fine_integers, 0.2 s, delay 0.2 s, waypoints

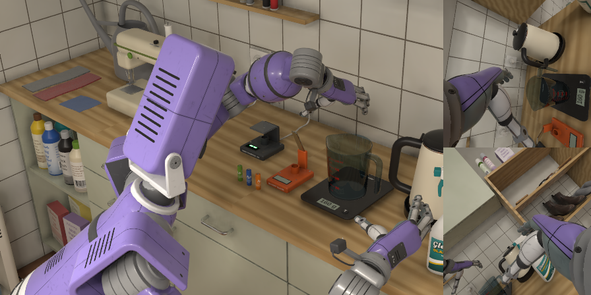R 555 -63 288, 1 100 -6, 95 1 30, 96, tips 15 -12 123, 21 106 124, 4 106 125, -13 107 122. L 510 394 272, -13 55 -83, -99 -15 5, 96, tips 15 31 112, 21 -123 112, 4 -124 114, -12 -125 110. Camera 289 -1173 1060, -3 87 -48, 100 1 -6
55504,-6342,28767,-10987,-14809,-14032,9600,1493,-1201,12307,2112,10563,12425,394,10631,12533,-1256,10666,12164,50993,39441,27207,-20429,17811,6775,9600,1461,3070,11201,2102,-12347,11244,425,-12356,11399,-1249,-12450,10975

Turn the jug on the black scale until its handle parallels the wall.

55499,-6330,28779,-10992,-14807,-14031,9600,1492,-1200,12307,2112,10562,12425,393,10631,12533,-1256,10666,12164,48791,39109,27799,-20210,18124,6740,9600,1467,3080,11197,2097,-12302,11266,429,-12373,11394,-1245,-12453,10970
